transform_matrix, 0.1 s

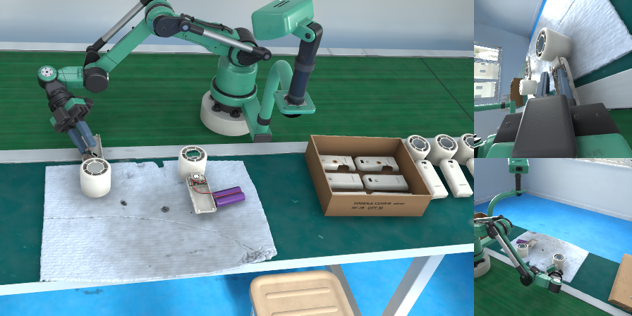R 347 154 55, -42 82 -38, 63 -3 -78, 14. Camera 348 1060 833, -26 -71 -65, -96 22 15
matrix: 0.651 0.630 -0.423 0.347 0.566 -0.030 0.824 0.154 0.507 -0.776 -0.376 0.055; gripper: 0.014

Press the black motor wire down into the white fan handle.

matrix: 0.611 0.686 -0.395 0.349 0.619 -0.103 0.778 0.149 0.493 -0.720 -0.488 0.061
